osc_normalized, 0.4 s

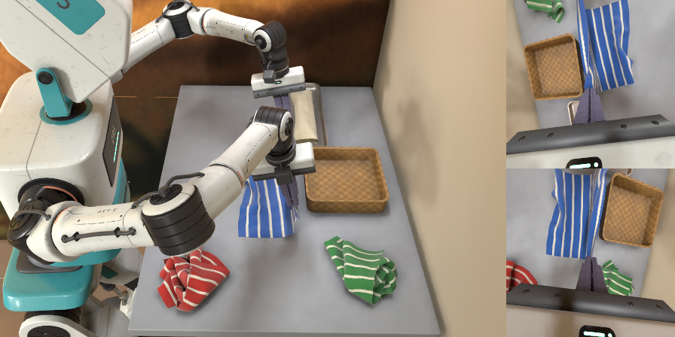R 526 -76 122, 22 14 -96, 97 -11 21, 2. L 553 167 121, 18 -19 -96, -97 11 -21, 2. Base. Camera 357 -829 938, 8 72 -68, 99 -10 0

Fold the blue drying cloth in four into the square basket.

[0.013, -0.006, -0.015, 0.000, 0.000, 0.000, 1.00, 0.014, -0.004, -0.016, 0.000, 0.000, 0.000, 0.99, 0.000, 0.000, 0.000]
